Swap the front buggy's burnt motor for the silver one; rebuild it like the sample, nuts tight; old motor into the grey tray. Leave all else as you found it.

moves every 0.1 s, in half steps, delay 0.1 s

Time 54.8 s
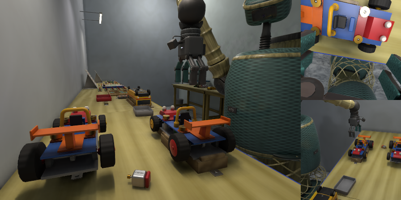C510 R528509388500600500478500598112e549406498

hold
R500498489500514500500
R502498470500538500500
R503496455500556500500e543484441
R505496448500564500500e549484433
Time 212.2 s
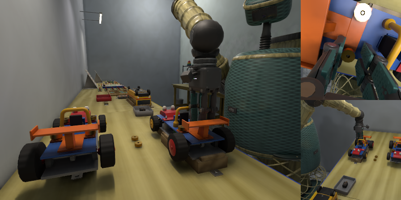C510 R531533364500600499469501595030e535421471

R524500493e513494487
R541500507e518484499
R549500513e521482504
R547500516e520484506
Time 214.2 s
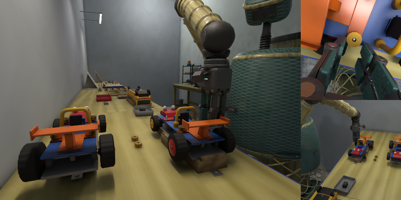C510 R541534367499600499469500595030e539417473

R448500490e479520496
R451500490e480520494
R470500484e492514486
R495500483e503504480
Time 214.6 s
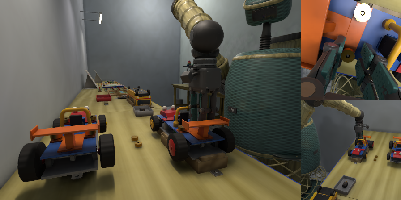C510 R532534364500600499469501595030e535421471

R521500493e511494486
R542500506e518486499
R549500513e521482504
R545500514e518484504
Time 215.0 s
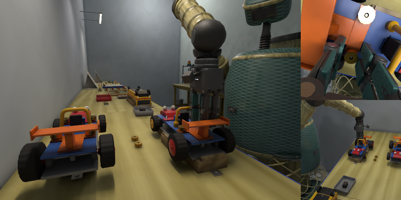C510 R535534364499600500469500595029e537420470

R530500507
hold
hold
R501498499
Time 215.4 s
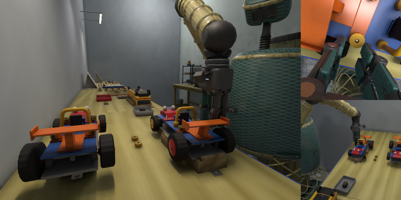C510 R542534366499600500469500595029e540417471

R500498500
R497500508
R491500517
R474498508
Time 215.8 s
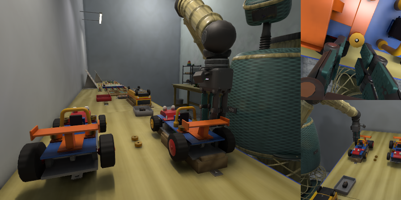C510 R541534367499600500469500595029e540417473

R459498493
R448502490e479520496
R449502488e479520493
R470500484e489514486
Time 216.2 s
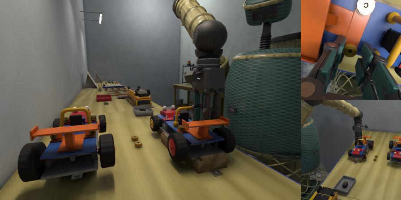C510 R534534365500600499468501595030e536420472

R495502483
R523502495
R541500507
R551498515
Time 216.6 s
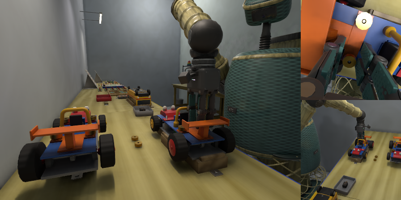C510 R534534363499600500469500595029e538419470

R545498514e517484506
R525500517e506492514
R503500520e496498518
R477498508e486506511
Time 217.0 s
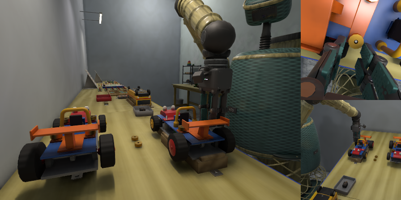C510 R541534367499600500469500595029e540417473

R458500494e480514500
R448500490e479518496
R449500488
R470500484
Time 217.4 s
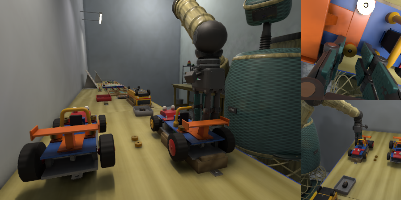C510 R535534366500600499468500595029e536419472

R494502483
R521502493
R541500507
R551498515e520484506
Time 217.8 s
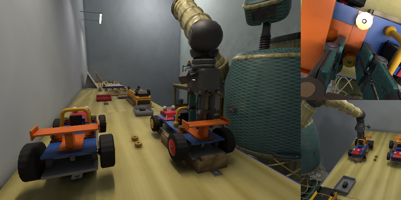C510 R533534363499600500469500595029e537420470

R547498516e516486507
R524500519e507490513
R501500518e497496517
R476500507e486506511
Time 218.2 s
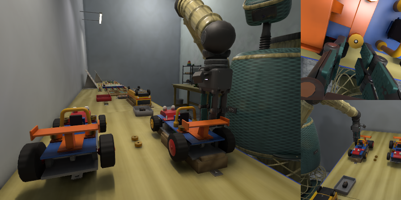C510 R541534367499600500469500595029e540417472

R458500494e480514500
R448500490e479518496
R451500490e483518494
R470500484
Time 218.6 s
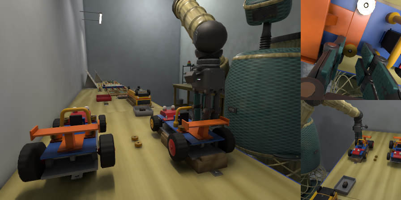C510 R534534365500600499468501595030e535420472

R495500483
R521500493
R541500507
R551500515e518482504
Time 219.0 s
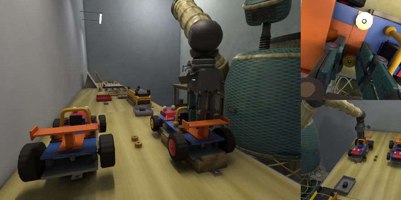C510 R533534363499600500469500595030e537421470

R545500514e516486507
R527500519e507490513
R506500520e497496517
R476498507e487506510
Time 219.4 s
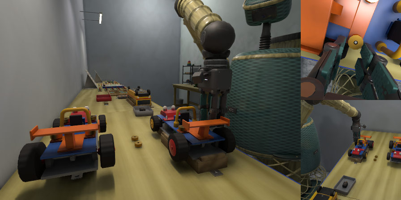C510 R541534366499600500469500595029e540417472

R460500494501498499500e480516500
R468502490501486501500e477518497
R487502493501476501500
R499500496500482500500
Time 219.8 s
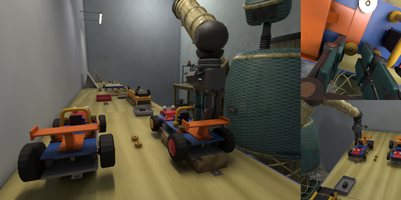C510 R536534366499600500462500592029e535420472

R500500497500492500500
hold
hold
R500500500500500500471
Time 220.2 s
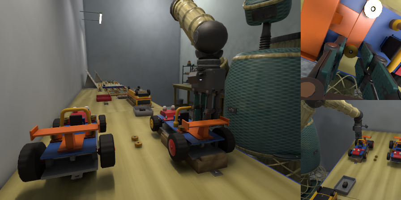C510 R536534365499600500456500590029e535421473

hold
hold
R501500501
hold
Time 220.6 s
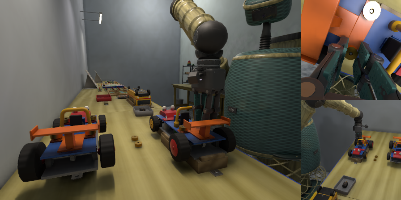C510 R536534365499600500456500590020e535421472

hold
R501500501500510500500
R501500501500520500500
R501500501501524501500
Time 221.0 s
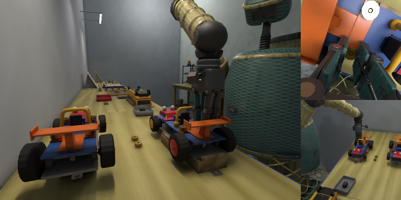C510 R536534365499600499460500592020e535420472

R501500501501526501500
R501500501501528499500
R501500501501528499500e514492494
R501500501500520500500
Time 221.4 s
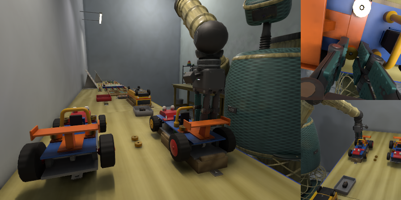C510 R536534365499600500478500597020e540418470

R501500501500514500500
R501500501500512500500
R501500501500512500500
R501500501500512500500
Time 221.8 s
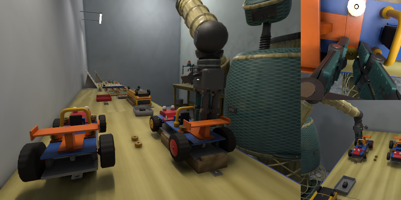C510 R536534365499600500487500599020e541417470

R501500501500510500500
R503500500501510499500
R503500500501512499500
R503500500500512500500
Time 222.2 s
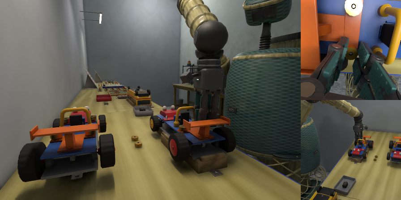C510 R536534365499600500494500600020e543415469

R503500500500512500500
R503500500500510500500
R503500500500510500500
R501500501500512500500
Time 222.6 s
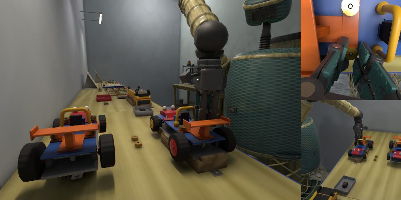C510 R536534365499600500499500600020e545415469

R501500501501512499500
R501500501501512499500e501500499
R500500500500498500500
hold
